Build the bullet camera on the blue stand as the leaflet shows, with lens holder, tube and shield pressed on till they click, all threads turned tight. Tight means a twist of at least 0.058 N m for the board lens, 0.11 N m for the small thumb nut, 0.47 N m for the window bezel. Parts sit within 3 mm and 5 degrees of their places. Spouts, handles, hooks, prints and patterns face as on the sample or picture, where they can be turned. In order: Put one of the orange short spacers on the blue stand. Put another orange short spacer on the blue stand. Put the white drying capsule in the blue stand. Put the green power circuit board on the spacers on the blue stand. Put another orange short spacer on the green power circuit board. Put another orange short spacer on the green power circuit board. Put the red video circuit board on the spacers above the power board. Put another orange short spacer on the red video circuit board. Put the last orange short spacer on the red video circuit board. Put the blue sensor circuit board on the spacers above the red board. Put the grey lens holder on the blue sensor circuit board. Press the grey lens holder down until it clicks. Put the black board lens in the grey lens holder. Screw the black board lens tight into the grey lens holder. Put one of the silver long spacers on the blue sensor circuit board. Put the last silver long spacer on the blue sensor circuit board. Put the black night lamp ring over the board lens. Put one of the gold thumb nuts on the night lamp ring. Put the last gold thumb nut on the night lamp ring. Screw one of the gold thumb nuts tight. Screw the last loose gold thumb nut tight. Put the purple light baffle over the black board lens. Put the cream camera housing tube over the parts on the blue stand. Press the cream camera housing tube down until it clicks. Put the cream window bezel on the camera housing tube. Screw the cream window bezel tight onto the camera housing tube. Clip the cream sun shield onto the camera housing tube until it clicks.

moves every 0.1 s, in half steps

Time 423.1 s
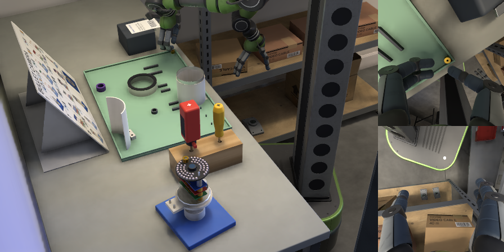C539 R549814719494599485409488461126t500425646i512574647m488574647e565676710 L470752668500600500538500592023t500521630i512480631m488480630e537674613

L503504505500504500500
hold
hold
hold
hold
hold
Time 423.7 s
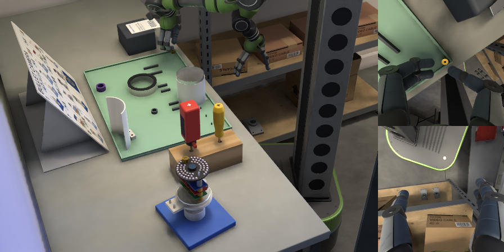C539 R549814719494599485409488461126t500425646i512574647m488574647e565676710 L470753668500600500540500592023t500521630i512480631m488480630e536674613

L501498496
L501500496
L501500496
hold
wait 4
L502512499
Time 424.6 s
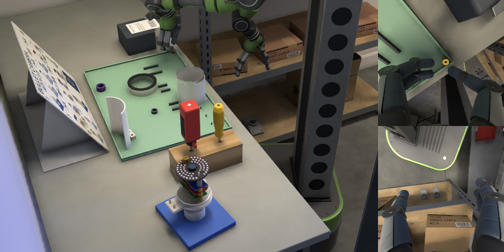C539 R549814719494599485409488461126t500425646i512574647m488574647e565676710 L470753668500600500540500592023t500521630i512480631m488480630e536674613

L502522500
L502528500
L502526500
L504520499
L502514499
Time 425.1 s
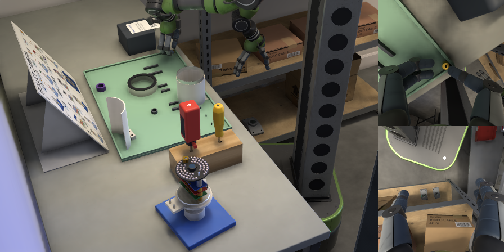C539 R549814719494599485409488461126t500425646i512574647m488574647e565676710 L470758668500600500540500592023t500521630i512480631m488480630e535673614

L501506496
L499502494
L498500491
L498500489
L497500487
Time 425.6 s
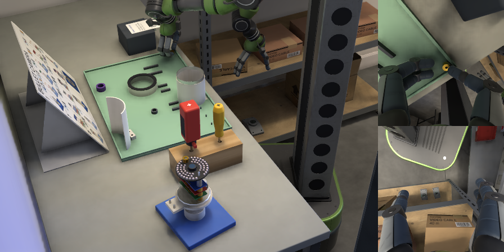C539 R549814719494599485409488461126t500425646i512574647m488574647e565676710 L469759667500600500540500592023t500521630i512480631m488480630e534673614

L496500483
L494500480
L494500480
L494500480
L494500480
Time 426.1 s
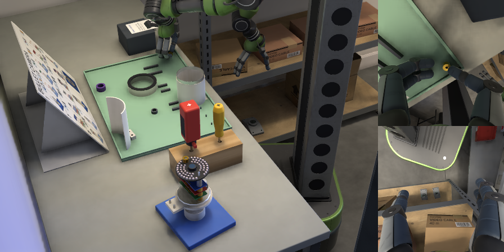C539 R549814719494599485409488461126t500425646i512574647m488574647e565676710 L468759664500600500540500592023t500521630i512480631m488480630e534673613

L494500480
L494500480
hold
L498500491
hold
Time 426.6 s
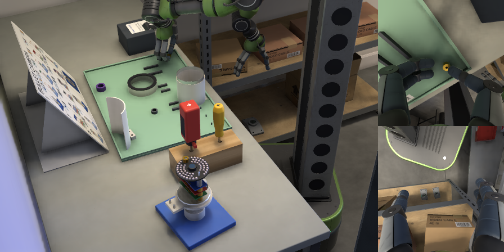C539 R549814719494599485409488461126t500425646i512574647m488574647e565676710 L467759661500600500540500592023t500521629i512480631m488480630e534673612

hold
hold
L504500507
L507500514
L508502516
L508504516
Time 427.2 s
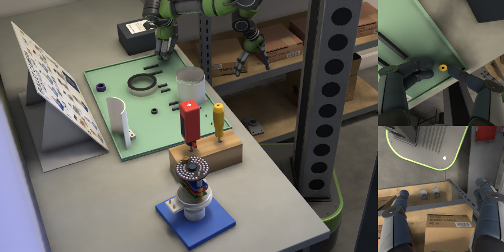C539 R549814719494599485409488461126t500425646i512574647m488574647e565676710 L467759663500600500540500592023t500521629i512480631m488480630e534673613

L506508510
L505510505
hold
L502504500
hold
Lt500495500i500505500m500505500
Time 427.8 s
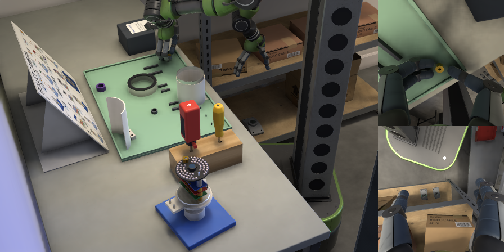C539 R549814719494599485409488461126t500425646i512574647m488574647e565676710 L468760664500600500540500592023t500520629i512480631m488480630e533673613

hold
Li500505500
Lt500495500i500505500m500505500
Lt500495500i500505500m500505500
Li500505500m500505500
